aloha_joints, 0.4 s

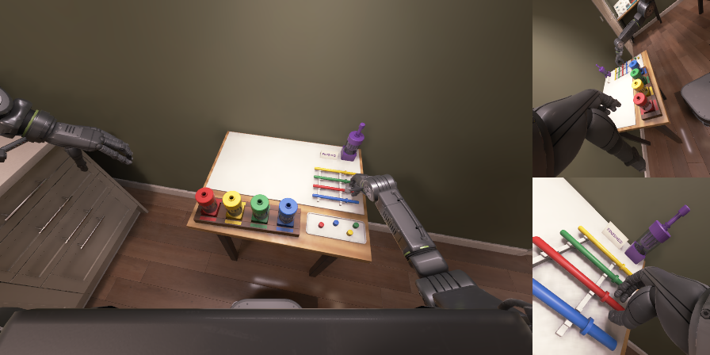R joints 12 30 -16 79 17 -50 25, 541 -339 874, 0 -1 -100, 98 -19 0, 22, tips 13 22 104, 20 56 105, 5 56 106, -8 33 56, -18 33 50. L joints -49 98 42 95 130 -68 -74, 437 391 1168, 0 1 -100, -26 97 0, 81, tips 13 10 103, 18 -89 104, 3 -90 105, -11 -90 102, -24 -88 86. Torso joints 898. Base. Head 0 55. Camera 125 1 1558, 57 0 -82, 0 -100 0
[-0.855, 1.711, 0.732, 1.664, 2.266, -1.189, -1.284, 1.00, 0.013, 0.010, 0.103, 0.018, -0.089, 0.104, 0.003, -0.090, 0.105, -0.011, -0.090, 0.102, -0.024, -0.088, 0.086, 0.211, 0.526, -0.275, 1.386, 0.300, -0.875, 0.430, 0.27, 0.013, 0.022, 0.104, 0.020, 0.056, 0.105, 0.005, 0.056, 0.106, -0.008, 0.033, 0.056, -0.018, 0.033, 0.050, 0.898, 0.000, 0.000, 0.000, 0.000, 0.960]

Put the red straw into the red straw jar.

[-0.855, 1.711, 0.732, 1.664, 2.266, -1.189, -1.284, 1.00, 0.013, 0.010, 0.103, 0.018, -0.089, 0.104, 0.003, -0.090, 0.105, -0.011, -0.090, 0.102, -0.024, -0.088, 0.086, 0.214, 0.519, -0.278, 1.366, 0.294, -0.859, 0.429, 0.25, 0.013, 0.025, 0.104, 0.019, 0.053, 0.105, 0.004, 0.053, 0.106, -0.008, 0.033, 0.056, -0.017, 0.033, 0.050, 0.898, 0.000, 0.000, 0.000, 0.001, 0.960]
